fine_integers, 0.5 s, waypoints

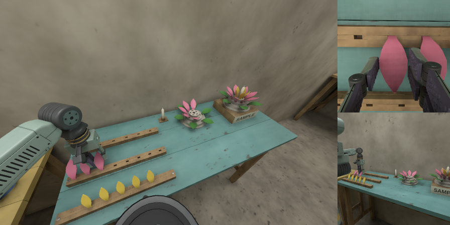R 536 214 890, 0 0 -100, -12 99 0, 40. Base. Camera 238 -20 1348, 74 -18 -65, -24 -97 0
53644,21439,89042,-1925,31317,12,4047,0,0,0

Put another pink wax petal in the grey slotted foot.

53639,21428,89345,-1926,31315,16,3547,15,-3,2
